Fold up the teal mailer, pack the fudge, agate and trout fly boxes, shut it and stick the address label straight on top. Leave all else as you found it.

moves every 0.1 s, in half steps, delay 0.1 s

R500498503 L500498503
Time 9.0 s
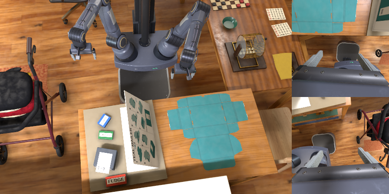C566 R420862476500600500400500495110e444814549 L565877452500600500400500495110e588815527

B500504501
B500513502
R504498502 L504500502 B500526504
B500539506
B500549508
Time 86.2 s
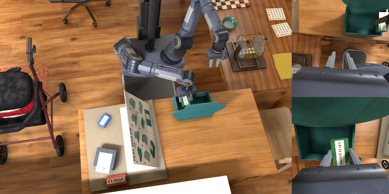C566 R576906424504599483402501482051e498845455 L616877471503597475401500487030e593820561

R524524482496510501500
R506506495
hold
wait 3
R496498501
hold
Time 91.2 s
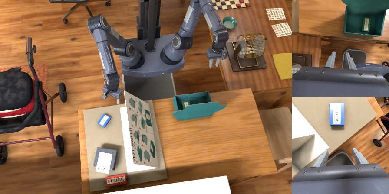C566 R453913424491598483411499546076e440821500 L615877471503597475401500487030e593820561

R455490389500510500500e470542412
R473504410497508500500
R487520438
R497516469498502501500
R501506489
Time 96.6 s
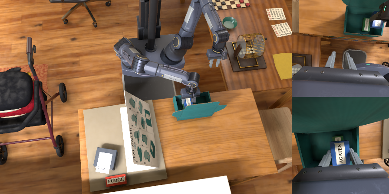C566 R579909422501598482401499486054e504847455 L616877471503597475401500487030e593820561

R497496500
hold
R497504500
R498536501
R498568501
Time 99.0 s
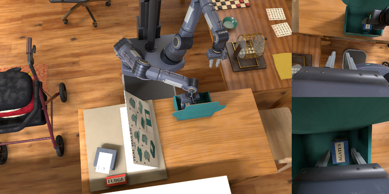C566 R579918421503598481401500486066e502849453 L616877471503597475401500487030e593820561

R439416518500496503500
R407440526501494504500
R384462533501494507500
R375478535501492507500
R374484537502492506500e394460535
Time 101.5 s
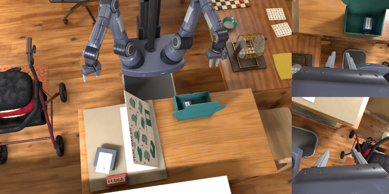C566 R418888457484597483418478448071e458815537 L615877471503597475401500487030e593820561

R376484518502488506500
R388486516501488507500
R430492510
hold
hold
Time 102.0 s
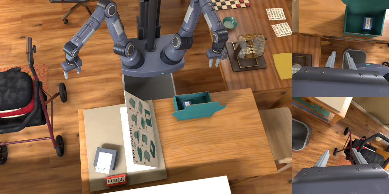C566 R396886460482597482422475442071e455815531 L615877471503597475401500487030e593820561

R502498499
hold
B500498505
B499494514
B498489525
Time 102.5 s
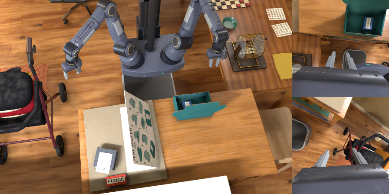C566 R397886458482597482424475441071e454815530 L616877473503597475401500485030e592820563

B497484534
B497480543
B496477552
B496473560
B496470567
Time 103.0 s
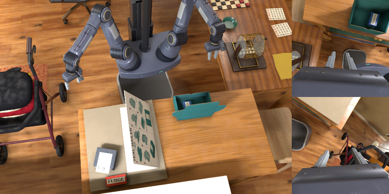C566 R401886438485597479435475428071e445815518 L614877490508597476405500469030e576820574

B496468572
B495466576
B495464579
B495463582
B495464581
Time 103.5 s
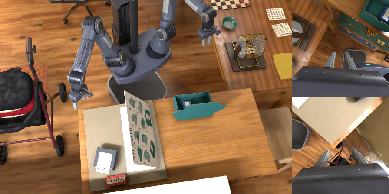C566 R416886406492597476458475413071e435815496 L606877517514597479418500443030e545820586

B495465580
B496464581
B496465577
B496468571
B496472564
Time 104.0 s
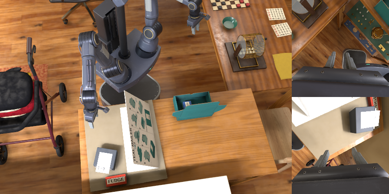C566 R439886380499597475484475404071e433815472 L590877539520597484437500422030e512820590

B496474559
B496477551
B497481542
B497486533
B498491522
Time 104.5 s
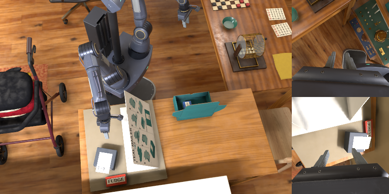C566 R457886368503597475501475403071e435815457 L578877551522597488452500412030e492820587

B499494512
hold
hold
hold
hold
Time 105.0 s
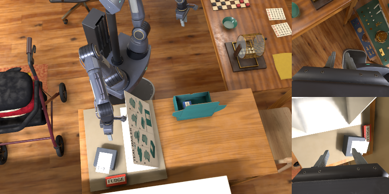C566 R459886367504597475503475403071e435815455 L576877553522597488454500411030e490820586

hold
R526492465495504497500
R547486426490506495500
R537482398490506495500
R514480383489504493500
R497492379492502494500
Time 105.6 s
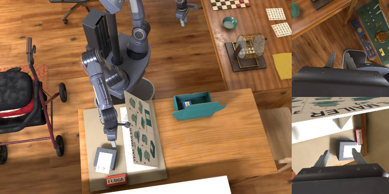C566 R466883350506595469498469405071e442816440 L576877553522597488454500411030e490820586

R496508380496500495500
R503528380502496496500
R512542387509490498500
R518554401513484500500
R519560418517482501500
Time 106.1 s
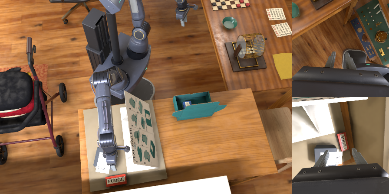C566 R468889319510596473502472404071e456831410 L576877552522597488454500411030e490820586

R518566440518484500500
R514572461518484500500
R506552482511488501500
R500524494
hold
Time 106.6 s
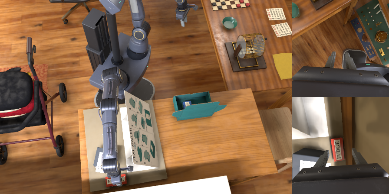C566 R472905307512599488515487402071e460851392 L576877552522597488454500411030e490820586

hold
R500496503
hold
hold
R501496504
hold
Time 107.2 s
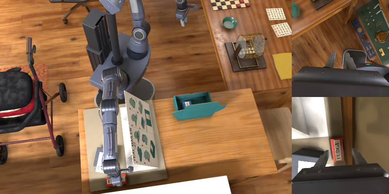C566 R472905307512599488515486402071e460851393 L576877552522597488454500411030e490820586

R501496504
hold
hold
R494528505
R491562511500498500500
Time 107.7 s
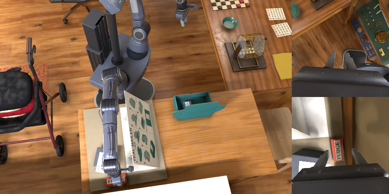C566 R472907308512598488515486402071e460850393 L576877552522597488454500411030e490820586

R492582509
R497584505
R500574503
R501554502500500500478
R498528501
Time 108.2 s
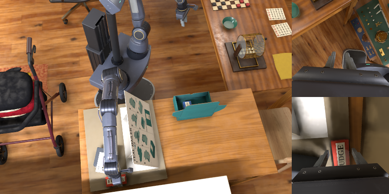C566 R471927309512599488515487402071e459852392 L576877552522597488454500411030e490820586

hold
hold
hold
R500498503
hold
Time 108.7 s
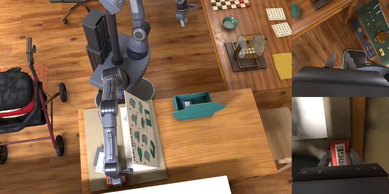C566 R471928309512599488515486402057e459852392 L576877552522597488454500411030e490820586

hold
R500492503
R500462500
R500424497
R500390494
R498376501
R490390535500502497500
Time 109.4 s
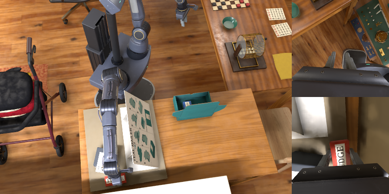C566 R471911307512599488515486402057e459850393 L576877552522597488454500411030e490820586

R480414575502502496500
R473432607503504497500
R476450623504504499500
R487464629500506500500
R493470634497508503500
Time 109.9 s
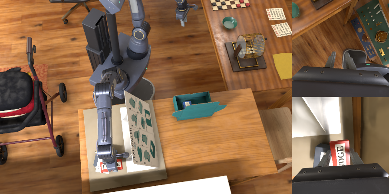C566 R466893331514598489512488401057e451825419 L576877552522597488454500411030e490820586

R493480634494508505500
R490488637492510506500
R485490631492510506500
R482492615492508506500
R487496571497506505500
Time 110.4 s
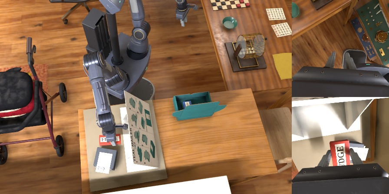C566 R463889365508598481504481402057e437815453 L576877553522597488454500411030e490820586

R497498524500502503500
hold
hold
hold
R500498503
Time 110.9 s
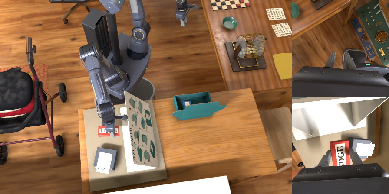C566 R462889371506598480503480402057e436815456 L576877553522597488454500411030e490820586

B501502498
B503507491
B505514481
R501496502 B508522471
B512530462
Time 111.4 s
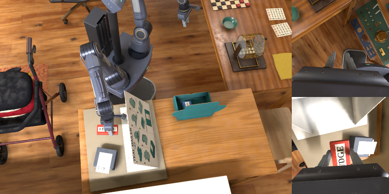C566 R459889375505598480498480402057e437815461 L582877551522597487449500414030e498820589

B515537452
B518543443
B520547438
B523552430
B524555425
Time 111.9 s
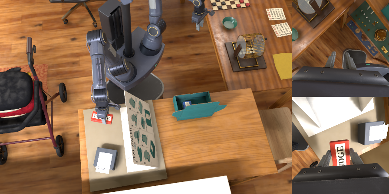C566 R450889395501598479477480405057e447815484 L607877541519597483432500427030e533820596

B526559421
B527561418
B527560419
B527561418
B526561419
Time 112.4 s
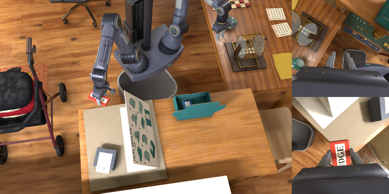C566 R444889425495598480450480416057e467815511 L637877517513597478413500450030e583820592

B525558422
B524555426
B523551431
B520547438
B517540447
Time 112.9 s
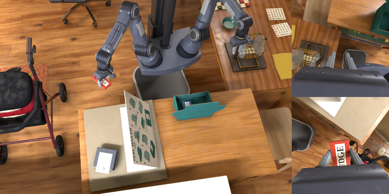C566 R447888452489598482430480432057e491815529 L658877490506597476403500475030e624820577

B514535454
B511528463
B508520473
B505513483
B502506492
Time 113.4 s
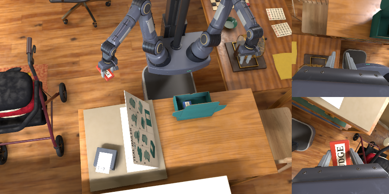C566 R450888464487598483422480441057e503815534 L664877476503597475401500487030e641820567

hold
hold
hold
hold
R546500487500506500500
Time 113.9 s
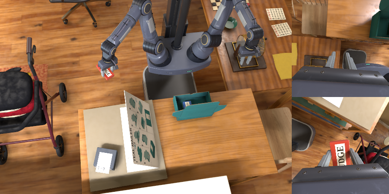C566 R450889465487598483422480441057e505815535 L664877475503597475401500487030e643820565

R593504474502510499500
R619506467502512499500
R621508466500514497500
R625512462500514497500
R621514463500512497500
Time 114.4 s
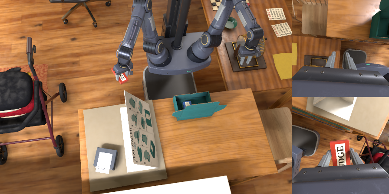C566 R480891456486598485415481451057e505815539 L665877475503597475401500487030e643820565

R622514462500512497500
R625516459500514497500
R621516460500514497500
R623514459500512497500
R623512459500512497500
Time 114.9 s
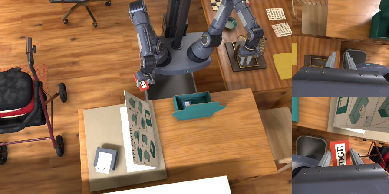C566 R512895446486598488410482461057e497816525 L665877475503597475401500487030e643820565

R624512460500512497500
R624512460499512496500
R624510460499512496500
R622508462500512497500
R622508462500512497500e541536378
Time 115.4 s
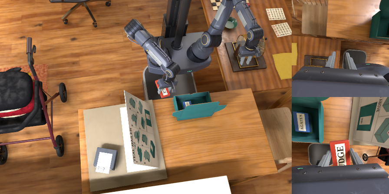C566 R545898435487599489405484472057e496822492 L665877475503597475401500487030e643820566

R622510462500512497500e559538387
R622510462500510497500e575538400
R619510464499510498500e586538419
R622510465499510498500e597540428
R622512465500510497500e601544440
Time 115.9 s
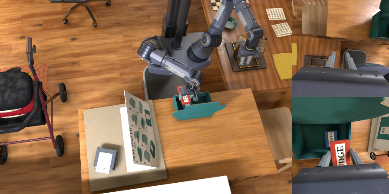C566 R578901425487599491403486481057e517833466 L665877475503597475401500487030e642820566

R616516464499510496500e603546452
R589528472497508497500
R561536482499504498500
R529524491499502498500
hold
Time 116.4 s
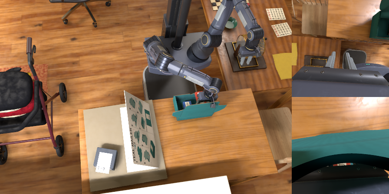C566 R600909419488599492402487487057e537843458 L665877475503597475401500487030e642820566

hold
hold
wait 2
R496498501
R494500502
hold
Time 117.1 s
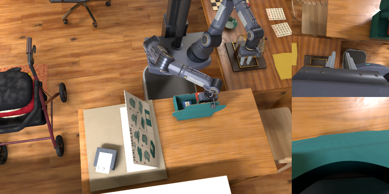C566 R599909419488599492402487487057e536842458 L665877475503597475401500487030e642820566

hold
hold
R498526501501500502500
R498556501
R497576500
R497576500e503528479
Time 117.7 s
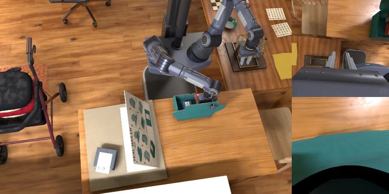C566 R599917418487599492402487487057e537845456 L665877475503597475401500487030e643820566

R498568501e503528479
R500550503500500500510
R498524501
hold
R497500503
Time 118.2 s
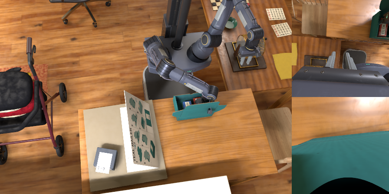C566 R599930418487599492402486488067e538850453 L665877475503597475401500487030e642820566

hold
hold
hold
R498460504
R496418508
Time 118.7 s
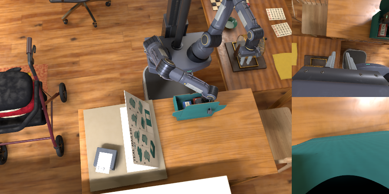C566 R599930419487599493402486487067e538850453 L665877475503597475401500487030e642820566

R491396518502506496500
R481392530506514492473e465460527 L497500497501498502520
R458406549515530487500 L496506464508482509500
R435420566523544481500 L495512426514464517500
R422432569525548476500 L494518403518454521500
